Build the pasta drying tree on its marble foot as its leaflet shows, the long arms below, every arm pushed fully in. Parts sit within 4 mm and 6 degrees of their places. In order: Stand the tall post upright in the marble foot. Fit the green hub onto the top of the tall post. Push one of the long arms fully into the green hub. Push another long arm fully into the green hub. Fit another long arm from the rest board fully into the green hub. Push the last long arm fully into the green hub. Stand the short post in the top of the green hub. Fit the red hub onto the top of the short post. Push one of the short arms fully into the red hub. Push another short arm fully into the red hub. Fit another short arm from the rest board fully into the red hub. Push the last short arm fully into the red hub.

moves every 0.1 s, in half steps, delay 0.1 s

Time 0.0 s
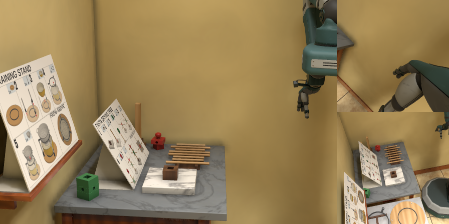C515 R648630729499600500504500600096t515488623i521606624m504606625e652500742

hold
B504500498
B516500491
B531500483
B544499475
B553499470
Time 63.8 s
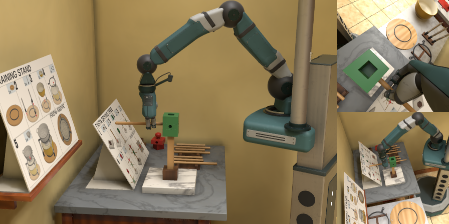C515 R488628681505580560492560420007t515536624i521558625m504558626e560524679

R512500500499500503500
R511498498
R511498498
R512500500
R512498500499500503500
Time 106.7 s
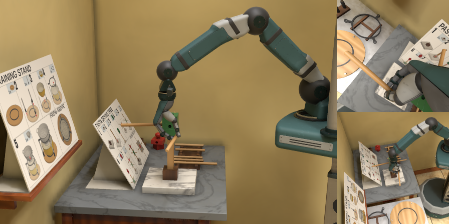C515 R506630651558580488421559516007t515535624i521557625m505557625e579529662

R477490538500488500500
R493496523
hold
hold
hold
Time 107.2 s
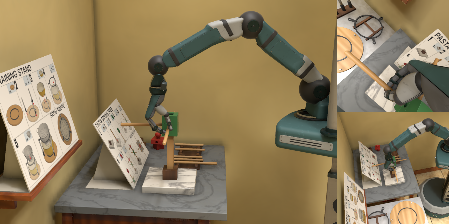C515 R501627657559580493420560509007t515535624i521557625m505557625e575533665

R501500502
R501500506
R504500510500502500500
R502500511
R501500509
R503500508
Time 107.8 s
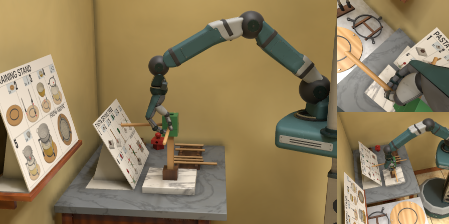C515 R501627659559580493420559510007t515535624i521557625m505557625e576533665

R503500508
R501500509
R501500509
hold
hold
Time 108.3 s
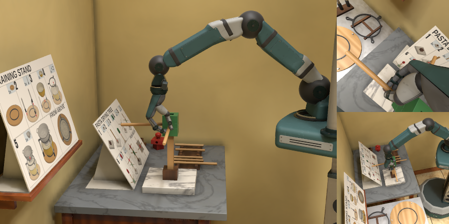C515 R502628661559580493420559510007t516535624i521557626m505557625e576533666

R501498497
R498498489500498500500
R498500485500496500500
R499500487
R500500493500498500500
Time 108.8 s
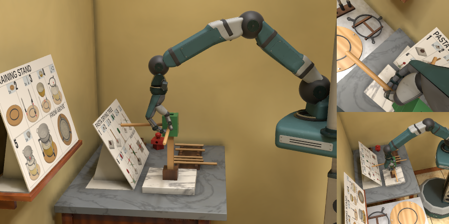C515 R501627659559580493420559509007t515535624i521557625m505557625e575533665

R501500497
hold
hold
hold
R499502503500502496500
R499502503500504493500
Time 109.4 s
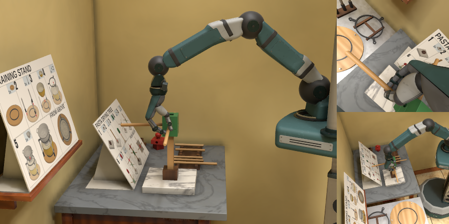C515 R501627658560580494420560508007t515535624i521557625m505557625e575534665

R499502503
hold
R502500503
R500500504
R500500504
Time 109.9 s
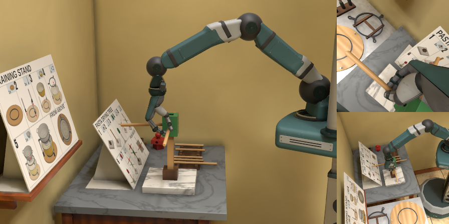C515 R502628659562578493422562509007t515535624i521557625m505557625e574534665

R501500506
R501500506
R501500506
R501498506
R501498506
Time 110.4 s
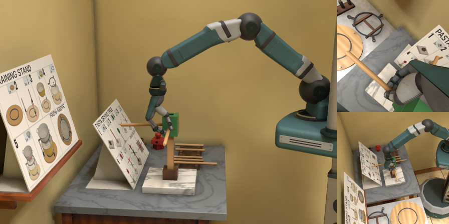C515 R502628660562578493422562509007t515535624i521557625m505557625e574534666

hold
hold
hold
R499500503
R500498507
R502498511499500503500
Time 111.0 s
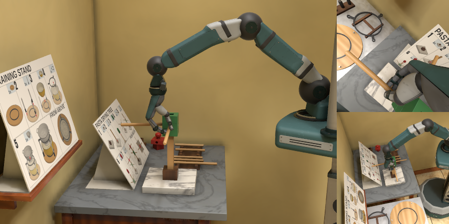C515 R502628661562578493422562509007t515535624i521557625m505557625e574534666

R502498511
R502498511499502503500
R501498509500502504500
R502498511
R504498510499500503500
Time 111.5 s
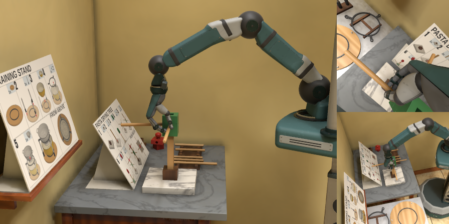C515 R502628664559580492420560510007t515535624i521557625m505557625e576533667

R501496509499500503500
R501496509500500504500
R501498509
hold
Rt500511497i500491497m499495498
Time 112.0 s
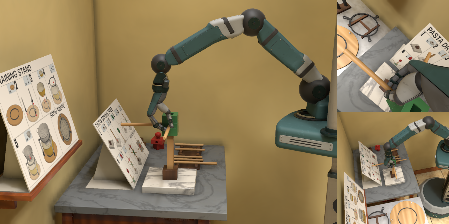C515 R502627666557582493419557510007t515535624i521557625m505558625e577531668

hold
hold
R501498502
R502500503
R501500506
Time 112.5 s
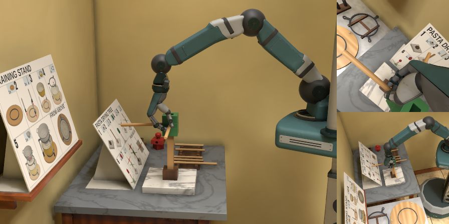C515 R502627666557582493419557510007t515534624i522556625m503557625e577531669

R501498506500502500500
R501500506
R500500500500500500500
hold
hold
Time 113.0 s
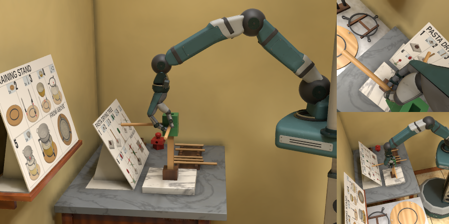C515 R502627667557582492419557511007t515534624i522556625m503557625e577531669

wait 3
Rt500507498i499495498m500498499
Rt500501500i500499500m500499500
Rt500498500i500502500m500502500
Rt500496500i500504500m500504500
Rt500495500i500507500m500506500
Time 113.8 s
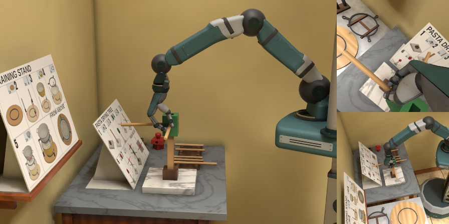C515 R502627667557582492419557511011t515532625i522558626m503559626e577531669

Rt500497500i500506500
Rt500499500i500503500m501503500
Rt500501500m501501500
R497490502
R486470504
